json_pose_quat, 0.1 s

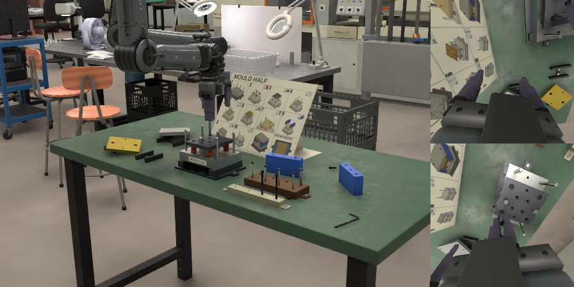R 263 40 166, 0 0 -100, -31 -95 0, 11. L 300 200 170, 0 0 -100, -94 -34 1, 80. Base. Camera 116 -1790 622, 9 95 -29, 100 -9 -2
{"right": {"position": [0.263, 0.040, 0.166], "rotation": [0.001, 0.987, -0.158, 0.000], "gripper": 0.011}, "left": {"position": [0.300, 0.200, 0.170], "rotation": [0.003, 0.818, -0.575, -0.001], "gripper": 0.080}, "base": [0.000, 0.000, 0.000]}

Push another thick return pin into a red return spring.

{"right": {"position": [0.263, 0.041, 0.165], "rotation": [0.001, 0.987, -0.159, 0.000], "gripper": 0.007}}
